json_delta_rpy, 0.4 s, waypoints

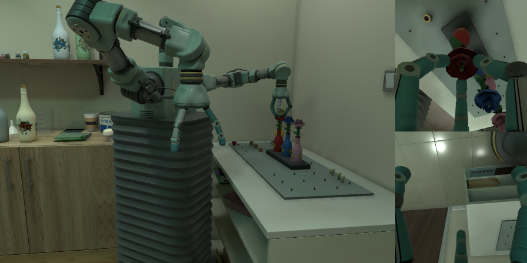R 388 -427 280, 0 0 -100, 0 100 0, 142, tips 0 -82 147, 71 41 147, -71 41 147. L 397 544 242, 0 1 -100, 81 59 1, 38, tips 0 28 146, 24 -13 146, -24 -13 146. Base. Camera 766 -1101 451, -46 87 -19, 88 47 1

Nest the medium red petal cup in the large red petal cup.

{"right": {"position": {"x": -0.2, "y": 0.1, "z": 0.1}, "rotation": {"roll": 0.1, "pitch": 0.0, "yaw": 0.0}}, "left": {"position": {"x": 0.0, "y": 0.2, "z": 0.0}, "grip": 0.32, "thumb": {"thumb_x": 0.0, "thumb_y": 4.6, "thumb_z": 0.4}, "index": {"index_x": 3.2, "index_y": -1.8, "index_z": 0.4}, "middle": {"middle_x": -3.3, "middle_y": -1.8, "middle_z": 0.4}}, "base": {"forward": -0.4, "left": -0.2, "turn_left": 0.0}}
